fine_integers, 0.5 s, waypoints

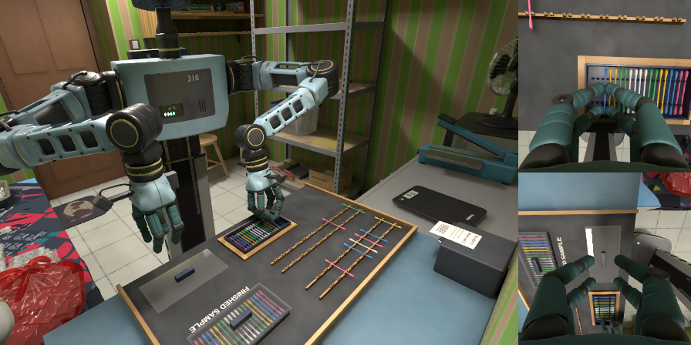R 490 -191 145, 0 0 -100, -98 -21 0, 26, tips 19 -21 131, 19 21 131, -19 21 131, -19 -21 131. L 417 103 44, 27 6 -96, 24 -97 0, 0, tips 19 7 130, 19 -8 130, -19 -9 131, -19 9 131. Base. Camera 986 -249 492, -78 45 -43, 51 86 -4
48980,-19133,14507,24410,-19748,-30,2580,1857,-2114,13092,1857,2086,13121,-1857,2105,13121,-1857,-2086,13121,41723,10341,4387,-30584,-3696,-4343,0,1856,730,13032,1857,-756,13037,-1857,-892,13076,-1857,883,13077,0,0,0

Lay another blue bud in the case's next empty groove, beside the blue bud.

48978,-19138,14507,24409,-19747,-26,2626,1857,-2135,13097,1857,2106,13123,-1857,2129,13122,-1857,-2106,13123,42566,10772,6161,-30492,-3675,-4606,834,1856,1234,13056,1857,-1208,13052,-1857,-1246,13101,-1857,1244,13104,-1,11,-2
